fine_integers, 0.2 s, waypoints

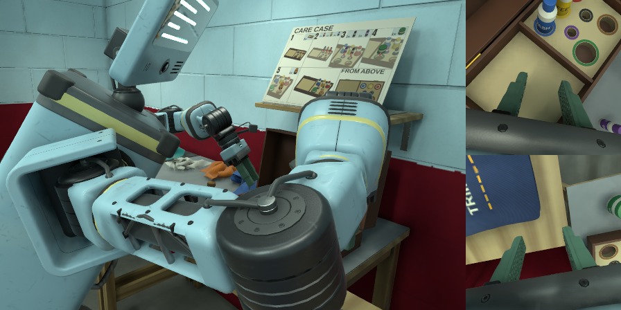R 446 -336 204, 1 1 -100, -39 92 0, 51. L 491 128 148, 45 -35 -82, -64 -77 -2, 43. Base. Camera 104 -770 477, 33 91 -25, 94 -33 3
44552,-33584,20401,-6160,30739,83,5069,49104,12842,14825,26673,-9673,8458,4292,0,0,0

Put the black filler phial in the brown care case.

44544,-33566,20404,-6161,30740,78,5069,45751,15211,15112,27333,-10491,6594,4292,0,-12,4
